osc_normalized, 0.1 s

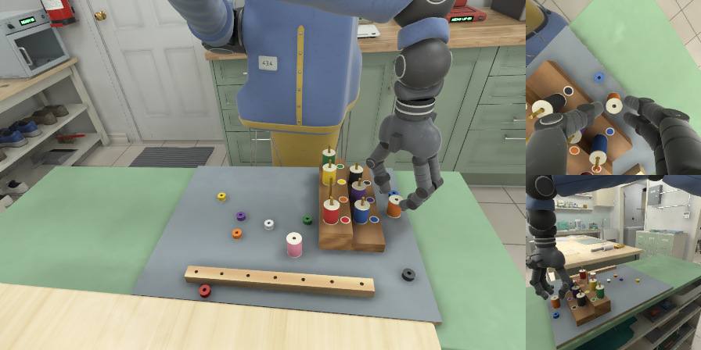R 550 351 75, 1 3 -100, 57 82 3, 32, tips 0 -28 176, 15 27 178, -15 27 178. Camera 1080 272 509, -73 -30 -61, -32 94 -9

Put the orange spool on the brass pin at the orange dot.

[-0.006, 0.002, -0.032, 0.000, 0.000, 0.000, 0.57, 0.000, 0.000, 0.000, 0.000, 0.000, 0.000, 0.000, 0.000, 0.000]
